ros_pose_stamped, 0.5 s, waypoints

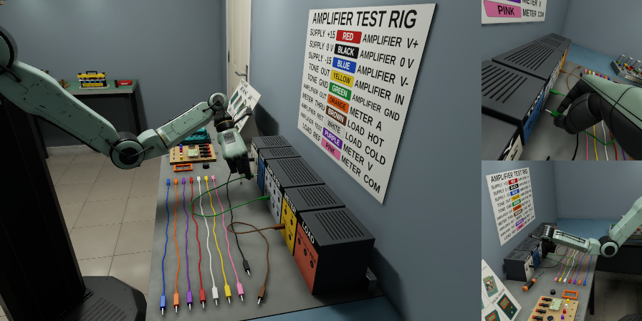R 525 462 87, 25 19 -95, 59 -80 -1, 0, tips 20 44 148, 22 70 150, 8 54 75, -13 52 67. Base. Camera 944 -334 576, -44 78 -44, 87 49 1
pose: {position: {x: 0.5253, y: 0.4616, z: 0.0871}, orientation: {x: -0.938, y: -0.308, z: -0.149, w: 0.053}}
gripper: {position: 0.0000}
thumb: {thumb_x: 0.0198, thumb_y: 0.0438, thumb_z: 0.1484}
index: {index_x: 0.0217, index_y: 0.0697, index_z: 0.1500}
middle: {middle_x: 0.0083, middle_y: 0.0545, middle_z: 0.0753}
ring: {ring_x: -0.0133, ring_y: 0.0521, ring_z: 0.0670}
base: {forward: 0.0000, left: 0.0000, turn_left: 0.000}

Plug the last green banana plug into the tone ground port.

pose: {position: {x: 0.5323, y: 0.4681, z: 0.0869}, orientation: {x: -0.933, y: -0.321, z: -0.152, w: 0.055}}
thumb: {thumb_x: 0.0215, thumb_y: 0.0520, thumb_z: 0.1463}
index: {index_x: 0.0225, index_y: 0.0611, index_z: 0.1472}
middle: {middle_x: 0.0083, middle_y: 0.0546, middle_z: 0.0750}
ring: {ring_x: -0.0133, ring_y: 0.0521, ring_z: 0.0667}
